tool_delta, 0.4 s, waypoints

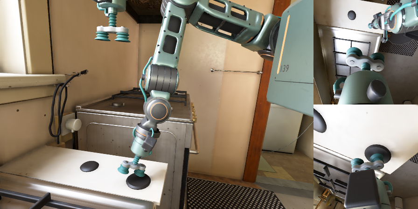R -56 275 400, -32 94 -11, 88 34 32, 0. L -97 -61 358, -3 100 7, 96 5 -29, 40. Camera 304, 1 20 98, 100 -5 0

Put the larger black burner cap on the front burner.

R500504510 L500500500500500500500
